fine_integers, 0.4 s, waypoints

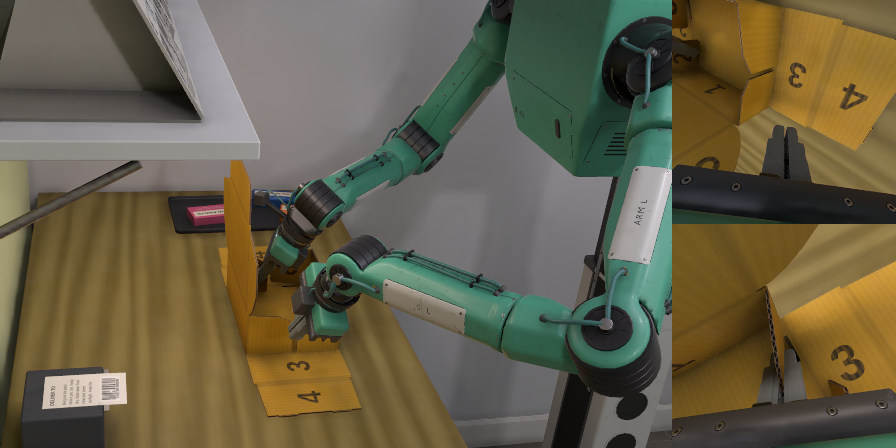R 567 -189 26, 50 -17 -85, -30 -95 1, 2. L 548 119 109, 27 -50 -82, -2 85 -53, 2. Base. Camera 822 1290 862, -24 -87 -42, -97 22 9
56667,-18910,2618,29015,-4485,8279,241,54811,11929,10925,-1326,27686,-7831,198,0,0,0

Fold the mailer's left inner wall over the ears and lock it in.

56533,-18981,2043,29344,-4915,8746,416,53226,19754,9324,-1290,27787,-7433,599,4,5,-1
